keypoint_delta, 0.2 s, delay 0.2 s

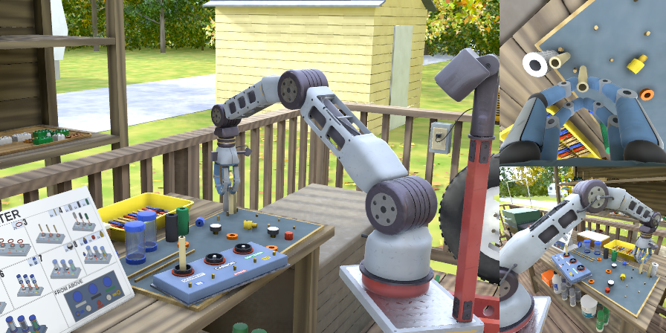R -72 559 1923, 0 100 0, 45 0 -89, 9, tips 19 -12 146, 18 13 146, -18 5 145, -18 -4 146. Base. Camera 670, 0 24 97, 100 -1 0

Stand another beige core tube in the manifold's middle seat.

R494484412503500492495500507t500523488i500468482m500470480r500530480 B500500500
